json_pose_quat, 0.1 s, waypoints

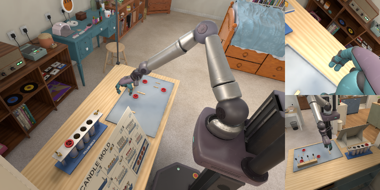R 602 -170 147, 0 0 -100, 99 15 0, 54, tips 15 12 125, 23 81 125, 6 81 125, -10 40 66, -21 39 60. Base. Camera 279 539 891, 20 -69 -70, -93 -35 8
{"arm": {"position": [0.602, -0.170, 0.147], "rotation": [0.001, -0.653, -0.757, -0.001], "gripper": 0.054, "thumb": [0.015, 0.012, 0.125], "index": [0.023, 0.081, 0.125], "middle": [0.006, 0.081, 0.125], "ring": [-0.010, 0.040, 0.066], "little": [-0.021, 0.039, 0.060]}, "base": [0.000, 0.000, 0.000]}

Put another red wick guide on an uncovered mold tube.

{"arm": {"position": [0.576, -0.269, 0.093], "rotation": [-0.001, -0.688, -0.726, 0.001], "index": [0.023, 0.081, 0.126]}, "base": [0.000, 0.000, 0.001]}
